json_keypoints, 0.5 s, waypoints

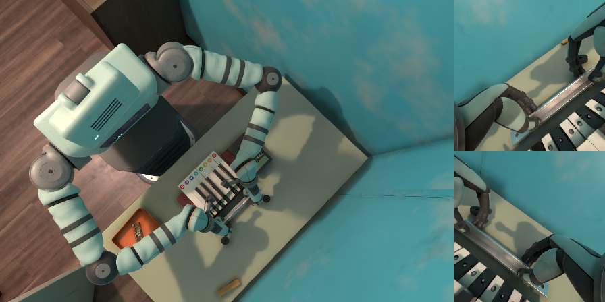R 566 -5 25, 0 25 -97, 100 0 0, 12, tips 13 27 104, 20 52 105, 6 51 106. L 565 121 25, -1 -24 -97, -100 1 0, 11, tips 13 -28 105, 20 -51 105, 6 -52 105. Base. Camera 477 69 1208, -8 10 -99, 71 71 1
{"right": {"points": [565.7, -34.9, 141.2, 549.8, -5.5, 24.8, 582.3, -5.5, 24.9], "thumb": [13.0, 26.6, 104.4], "index": [20.4, 52.0, 105.4], "middle": [5.5, 51.3, 105.6]}, "left": {"points": [566.0, 150.2, 141.5, 549.9, 121.5, 25.1, 580.8, 121.2, 25.0], "thumb": [12.7, -27.6, 104.6], "index": [19.8, -50.8, 105.1], "middle": [5.8, -51.6, 104.8]}, "base": [0.0, 0.0, 0.000]}

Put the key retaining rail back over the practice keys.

{"right": {"points": [565.8, -34.9, 141.3, 556.0, -5.5, 24.9, 576.3, -5.5, 25.0], "thumb": [13.1, 33.2, 104.4], "index": [20.4, 42.6, 105.5], "middle": [5.5, 42.1, 105.7]}, "left": {"points": [566.1, 150.3, 141.7, 555.5, 121.5, 25.2, 575.5, 121.3, 25.2], "thumb": [12.7, -34.3, 104.3], "index": [20.0, -44.7, 104.9], "middle": [5.8, -43.4, 105.0]}, "base": [0.1, 0.0, 0.000]}
